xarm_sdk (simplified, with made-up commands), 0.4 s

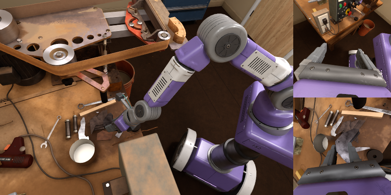R 314 -665 871, 18 -53 -83, -95 12 -29, 36. L 428 24 1112, -3 -75 -67, -100 4 0, 94. Camera 542 -491 1567, -51 -13 -85, -44 89 13
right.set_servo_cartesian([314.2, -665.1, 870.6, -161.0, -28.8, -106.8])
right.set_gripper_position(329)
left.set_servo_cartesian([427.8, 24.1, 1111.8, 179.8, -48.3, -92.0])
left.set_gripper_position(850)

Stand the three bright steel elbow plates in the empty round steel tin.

right.set_servo_cartesian([378.6, -670.7, 901.3, -149.7, -16.6, -111.3])
right.set_gripper_position(7)
left.set_servo_cartesian([427.8, 24.2, 1111.8, 179.8, -48.3, -92.0])
